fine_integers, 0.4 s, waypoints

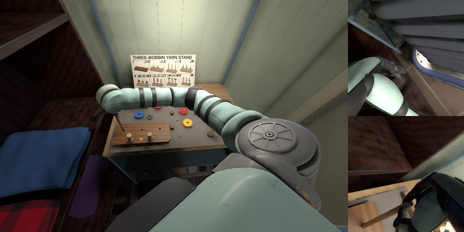R 530 -45 995, 4 0 -100, 100 -1 4, 1, tips 15 28 90, 16 46 91, 5 38 53. L 39 247 466, -25 13 -96, -85 44 28, 81, tips 13 10 103, 18 -89 104, 3 -90 105. Base. Head -36 48. Camera 87 -45 1435, 50 -39 -77, -58 -81 4
53033,-4522,99499,22083,21944,546,91,1460,2840,8992,1555,4619,9144,531,3763,5260,3943,24685,46641,15408,-25376,-3660,8060,1272,1037,10330,1780,-8903,10426,342,-8952,10525,0,0,0,-6205,8365

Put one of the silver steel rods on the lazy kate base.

53232,-4383,99015,22101,21963,517,0,1498,3364,8777,1704,4036,8804,530,3715,5329,3964,24658,46646,15375,-25321,-3595,8060,1268,1031,10331,1784,-8903,10426,339,-8952,10525,5,-5,-3,-6199,8362
